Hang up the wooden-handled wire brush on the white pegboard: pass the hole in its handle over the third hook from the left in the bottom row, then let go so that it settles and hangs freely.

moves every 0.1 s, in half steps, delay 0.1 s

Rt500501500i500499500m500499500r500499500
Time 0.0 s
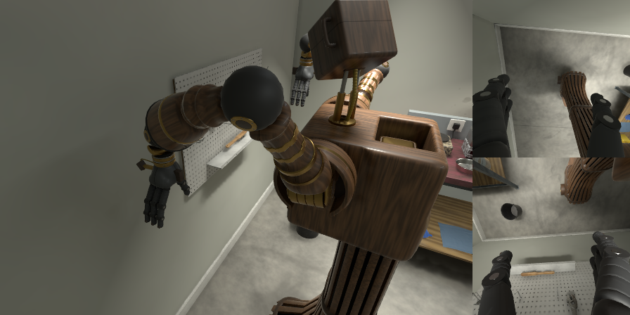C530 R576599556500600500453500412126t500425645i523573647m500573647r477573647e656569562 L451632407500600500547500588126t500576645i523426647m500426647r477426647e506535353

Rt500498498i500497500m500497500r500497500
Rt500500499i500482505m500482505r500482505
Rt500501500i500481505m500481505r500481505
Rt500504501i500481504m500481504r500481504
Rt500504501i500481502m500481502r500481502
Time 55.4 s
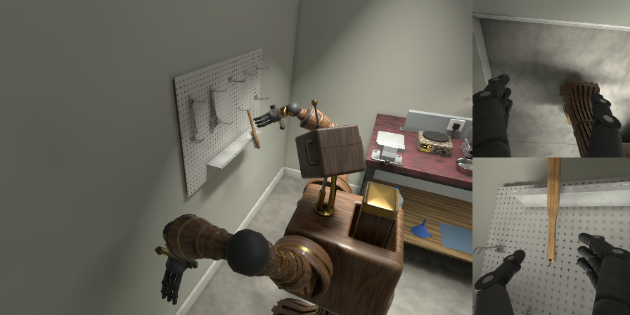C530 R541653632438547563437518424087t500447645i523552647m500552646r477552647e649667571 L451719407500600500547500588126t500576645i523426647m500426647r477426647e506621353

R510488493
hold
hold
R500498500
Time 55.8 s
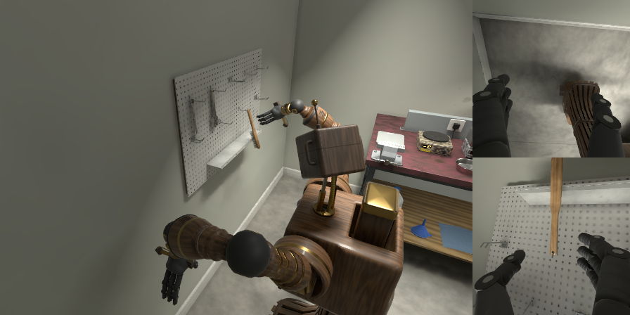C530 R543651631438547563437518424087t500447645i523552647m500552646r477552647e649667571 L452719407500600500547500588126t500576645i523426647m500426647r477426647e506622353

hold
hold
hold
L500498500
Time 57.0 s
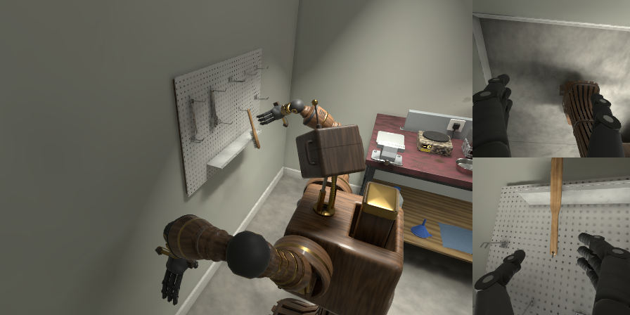C530 R543651631438547563437518424087t500447645i523552647m500552646r477552647e650666571 L452719407500600500547500588126t500576645i523426647m500426647r477426647e506622353

R502498499
hold
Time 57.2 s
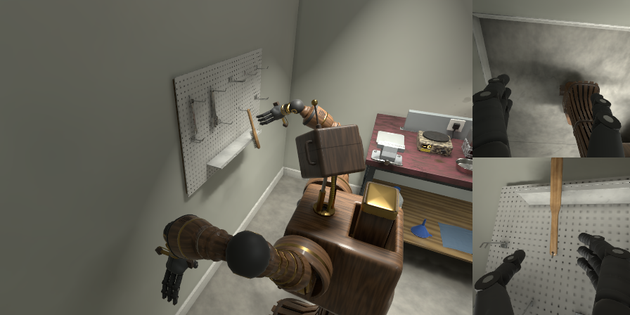C530 R543651631438547563437518424087t500447645i523552647m500552646r477552647e650666571 L452719407500600500547500588126t500576645i523426647m500426647r477426647e506622353

hold
hold
L502498499
L500498500
hold
L498500504
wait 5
R499500498
hold
hold
hold
R502498499 L502498499
hold
L499500498
done
